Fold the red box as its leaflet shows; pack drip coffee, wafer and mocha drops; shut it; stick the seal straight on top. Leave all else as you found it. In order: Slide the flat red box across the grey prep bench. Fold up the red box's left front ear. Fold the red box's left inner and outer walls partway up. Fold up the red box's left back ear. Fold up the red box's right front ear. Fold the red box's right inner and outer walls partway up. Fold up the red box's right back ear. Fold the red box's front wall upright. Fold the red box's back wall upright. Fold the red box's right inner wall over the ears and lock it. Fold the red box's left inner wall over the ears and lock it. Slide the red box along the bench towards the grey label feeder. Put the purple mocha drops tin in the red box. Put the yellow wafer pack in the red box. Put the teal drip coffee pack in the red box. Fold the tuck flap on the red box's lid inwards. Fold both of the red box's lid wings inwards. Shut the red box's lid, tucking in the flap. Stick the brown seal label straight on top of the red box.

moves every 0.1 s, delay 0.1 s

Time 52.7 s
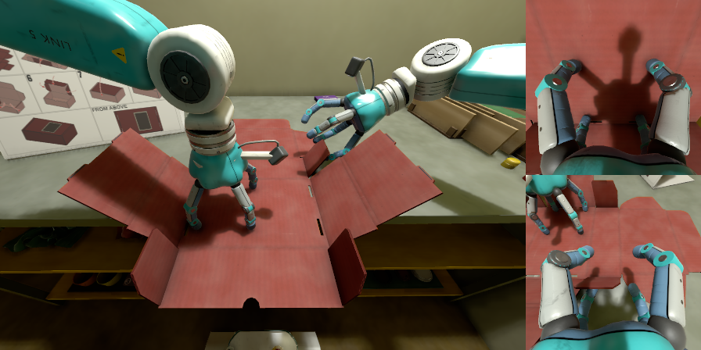C543 R524547333418558500541558571073t500457623i543500623m500543623r456500623e609506277 L485563300501600500571500430112t500563624i562500623m500437623r438500623e416485295 E500543

R465514500 Li497500501m500500499
R475519500r502500500
R485518500r502500500
R493513500
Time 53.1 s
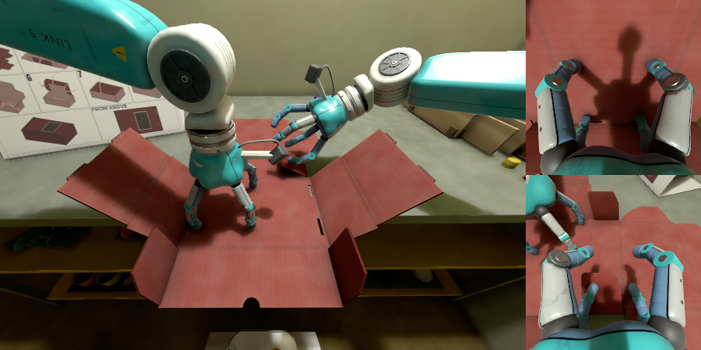C543 R510553333418557499540558571073t500457623i543500623m500543623r457500623e600509279 L485563300501600500571500430112t500563623i562500623m500437623r438500623e416485295 E500543

R497506500 Li497500501m500500501
hold
Rr499500500
Rr498500500 Li498500501
Rr497500500
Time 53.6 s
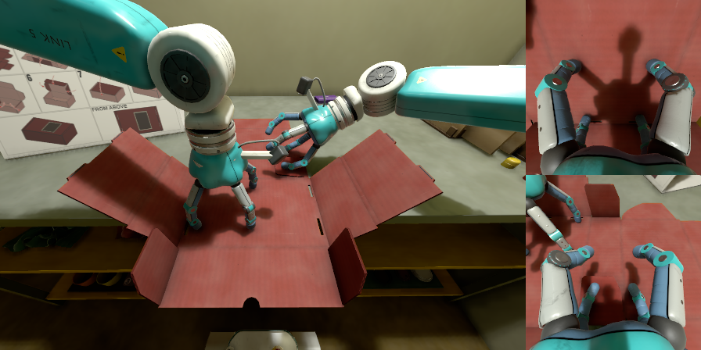C543 R509555333418557500540558571073t500457623i543500623m500543623r459500623e599510279 L485563300501600500571500430112t500563623i562500623m500437623r438500623e416485295 E500543

Lr507500502
R507489500r496500501
R518470500 L499506499
R524455500r497500501
R523451498500500499500r499500500 L498505499
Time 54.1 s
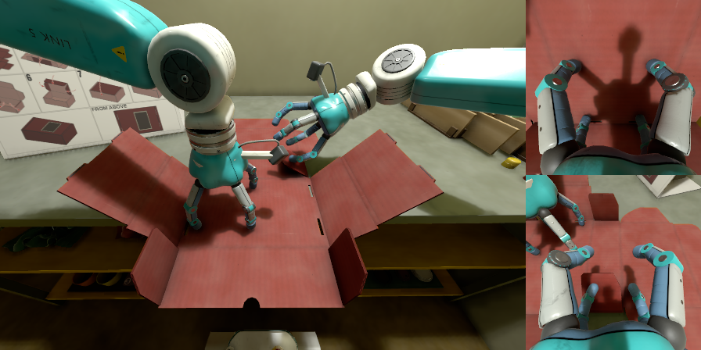C543 R516544333418557500540558571073t500457623i543500623m500543623r456500624e607505279 L485562300501600500571500430112t500563623i562500623m500437624r438500623e416485295 E500543

R517460491500500496500r501500500 Li499500501
R510474480500500490500 L498504499r507500501
R504488471500499485500t500502500i497500500m500496500r503500500 L499504505
R501494467499499482500t500501500i499500500m500499500r502500500 L499504516r506500501
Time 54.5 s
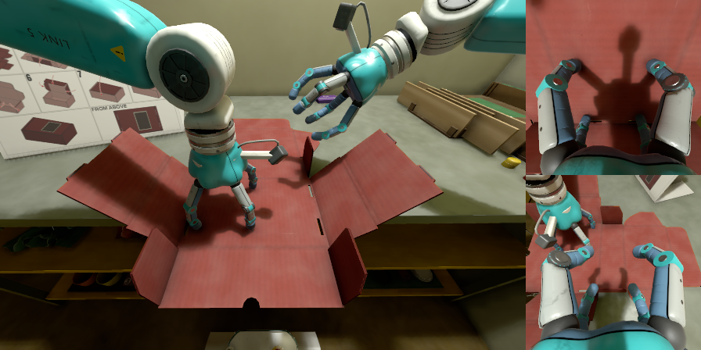C543 R521532326427568500548551571072t500457623i543500623m500542623r457500624e616492279 L485562301501600500571500430112t500563623i563500623m500437624r438500623e416484295 E500543

R500497466499500481500t500502500i497500500m500497499r503500499 L499504525
R500497465499500481500t500501500i500500501m500501500r501500500 L498504528r505500501
R500497465500500481500i499500500m500501500 L498504527500499500500i498500500
R499498465500500482500m500501500 L499504527m500500499
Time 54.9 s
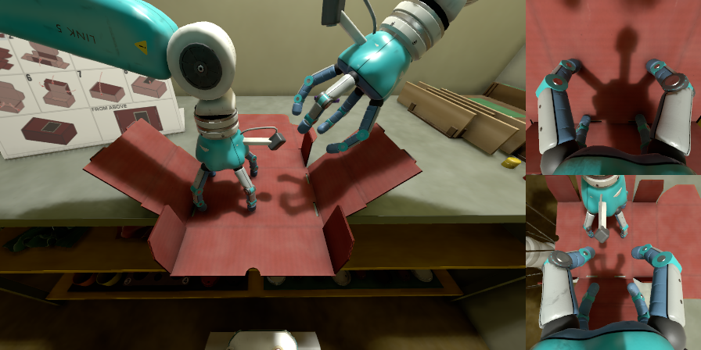C543 R522532312446584500559538571069t500459623i541500623m500541623r459500623e617484282 L485562310501600500571500430112t500563623i563500623m500437624r439500623e418484295 E500543

R497502465502500483500 L499505521r504500501
R493507465505501484500 L499506509
R488511465510501487500 L499507500
R484515465513501489500 Li499500501
